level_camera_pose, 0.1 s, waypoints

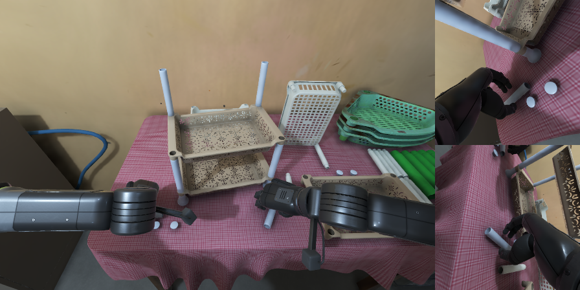R 155 484 280, 19 92 33, -87 0 49, 32, tips 15 23 124, 24 71 125, 6 70 125, -10 40 64, -22 39 57. L -203 484 275, -38 92 -1, 1 0 -100, 33, tips 15 -23 124, 24 -73 125, 7 -70 126, -10 -40 64, -21 -39 59. Base. Head 0 31. Camera 513, 0 66 75, 100 0 0
R539621320519592533413500549032t500500500i500500500m500500500r500500500l500500500 L449621319462592499501500400033t500500500i500500500m500500500r500500500l500500500 B500500500 E500500

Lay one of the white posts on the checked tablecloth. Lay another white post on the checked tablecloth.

R539610319514595529417495556034t500498500m500501500r500500501l500500501 L450612320471596499501500400035i500501500m500499500r500500501l500499500 E500502
